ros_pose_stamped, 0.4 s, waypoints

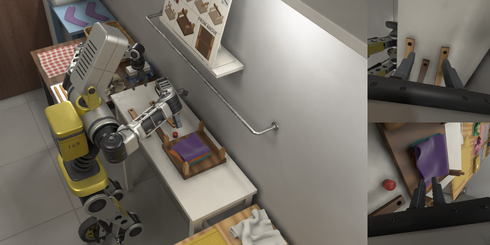R 427 -33 110, -1 -74 -67, -1 -67 74, 14. L 375 284 142, -1 0 -100, 100 -1 -1, 55. Base. Camera -246 -1232 1485, 36 61 -70, 87 -49 1
right_pose: {position: {x: 0.4271, y: -0.0334, z: 0.1102}, orientation: {x: 0.913, y: -0.006, z: -0.001, w: 0.407}}
right_gripper: {position: 0.0141}
left_pose: {position: {x: 0.3747, y: 0.2844, z: 0.1418}, orientation: {x: -0.711, y: -0.704, z: 0.004, w: 0.002}}
left_gripper: {position: 0.0553}
base: {forward: 0.0000, left: 0.0000, turn_left: 0.000}

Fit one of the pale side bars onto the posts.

right_pose: {position: {x: 0.4246, y: -0.0299, z: 0.1140}, orientation: {x: 0.917, y: 0.015, z: -0.001, w: 0.398}}
right_gripper: {position: 0.0441}
left_pose: {position: {x: 0.3755, y: 0.2863, z: 0.1417}, orientation: {x: -0.710, y: -0.704, z: 0.004, w: 0.002}}
